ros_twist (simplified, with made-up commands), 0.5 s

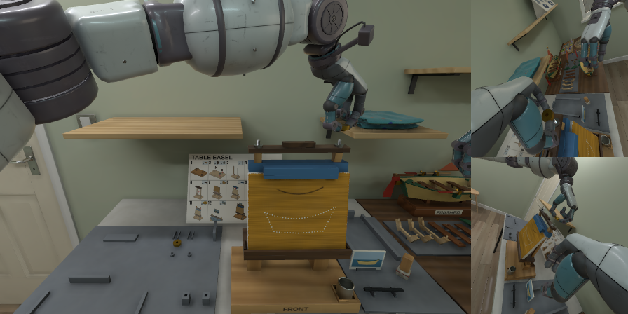R 646 -512 1205, 11 17 -98, 55 81 21, 34, tips 21 31 153, 33 85 154, 9 86 154. L 761 -257 1268, 0 0 -100, -58 82 0, 14, tips 25 -34 133, 26 -80 135, 9 -56 81. Base. Head 0 20. Camera 243 -2 1389, 94 0 -34, 0 -100 0

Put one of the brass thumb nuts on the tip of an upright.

right_twist: {linear: {x: 0.000, y: 0.000, z: 0.000}, angular: {x: 0.00, y: 0.00, z: 0.00}}
right_gripper: {position: 0.034}
right_thumb: {thumb_x: 0.000, thumb_y: 0.000, thumb_z: 0.000}
right_index: {index_x: 0.000, index_y: 0.000, index_z: 0.000}
right_middle: {middle_x: 0.000, middle_y: 0.000, middle_z: 0.000}
left_twist: {linear: {x: 0.002, y: -0.002, z: -0.011}, angular: {x: 0.00, y: 0.00, z: -0.01}}
left_gripper: {position: 0.000}
left_thumb: {thumb_x: 0.000, thumb_y: 0.000, thumb_z: 0.000}
left_index: {index_x: 0.000, index_y: 0.000, index_z: 0.000}
left_middle: {middle_x: 0.000, middle_y: 0.000, middle_z: 0.000}
cmd_vel: {linear: {x: 0.000, y: 0.000}, angular: {z: 0.000}}
head: {pan: 0.00, tilt: 0.00}
